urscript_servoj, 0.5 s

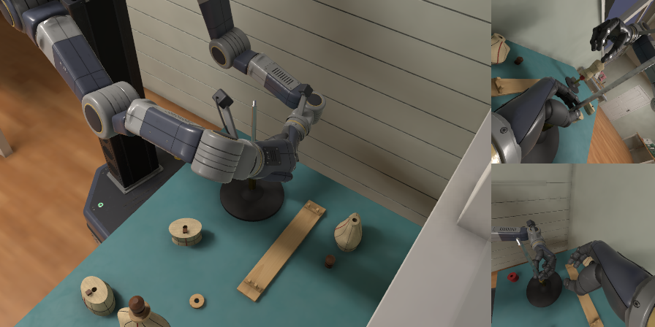R joints 0 74 -9 30 56 -99 -35, 609 -32 264, -43 25 -87, 50 87 0, 30, tips 15 24 124, 24 69 125, 6 69 125, -10 40 66, -21 39 59. L joints 15 24 -14 57 96 -77 -10, 514 25 139, -35 -94 -3, -94 35 2, 3, tips 15 -36 124, 24 -53 125, 6 -54 125, -10 -43 56, -22 -41 51. Torso joints 547. Base. Camera 1035 -482 989, -47 44 -77, 67 74 1
servoj([0.0033, 1.2955, -0.1603, 0.5236, 0.9769, -1.7229, -0.6188]) # right
rq_move(175) # right
set_thumb([0.015, 0.024, 0.124]) # right
set_index([0.024, 0.069, 0.125]) # right
set_middle([0.006, 0.069, 0.125]) # right
set_ring([-0.010, 0.040, 0.066]) # right
set_little([-0.021, 0.039, 0.059]) # right
servoj([0.2682, 0.4110, -0.2411, 1.0000, 1.6730, -1.3396, -0.1724]) # left
rq_move(247) # left
set_thumb([0.015, -0.036, 0.124]) # left
set_index([0.024, -0.053, 0.125]) # left
set_middle([0.006, -0.054, 0.125]) # left
set_ring([-0.010, -0.043, 0.056]) # left
set_little([-0.022, -0.041, 0.051]) # left
set_torso([0.547])
set_base([0.000, 0.000, 0.0000])

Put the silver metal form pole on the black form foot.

servoj([-0.0324, 1.1666, -0.1268, 0.7858, 1.0141, -1.8241, -0.4473]) # right
rq_move(197) # right
set_thumb([0.015, 0.031, 0.123]) # right
set_index([0.023, 0.064, 0.125]) # right
set_middle([0.006, 0.065, 0.125]) # right
set_ring([-0.010, 0.041, 0.065]) # right
servoj([0.2688, 0.4104, -0.2413, 1.0044, 1.6727, -1.3395, -0.1695]) # left
rq_move(255) # left
set_thumb([0.019, -0.053, 0.118]) # left
set_index([0.022, -0.045, 0.122]) # left
set_middle([0.005, -0.047, 0.121]) # left
set_little([-0.021, -0.041, 0.051]) # left
set_base([0.000, 0.000, -0.0001])
